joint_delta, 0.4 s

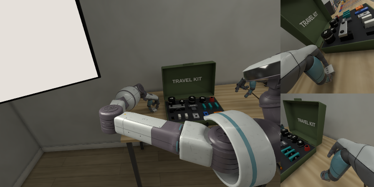R joints 77 82 -45 119 87 -48 35, 656 -330 926, -4 44 -90, 99 13 1, 40, tips 22 16 153, 21 99 155, 9 54 93. L joints 122 56 -101 83 120 -51 -53, 810 313 823, 0 -1 -100, -40 91 -1, 17, tips 21 -30 153, 23 -81 155, 9 -54 92. Torso joints 347. Base. Camera -223 477 1601, 86 -6 -51, -15 -98 -14

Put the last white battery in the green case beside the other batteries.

R500501500501500501500499t500500500i500501500m500500499 L512515495526481512543483t501483496i502516495m500500493 B500500500
